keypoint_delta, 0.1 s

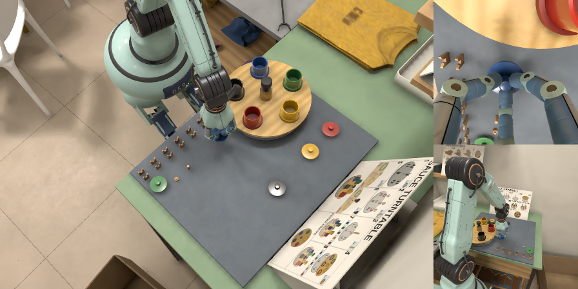R -66 1093 589, 0 100 0, 37 0 -93, 11, tips 0 -14 147, 11 7 147, -11 7 146. Base. Camera 1171, -6 89 45, 100 7 0

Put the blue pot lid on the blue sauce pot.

R509446516504500490497500510t500508497i490494494m509495495
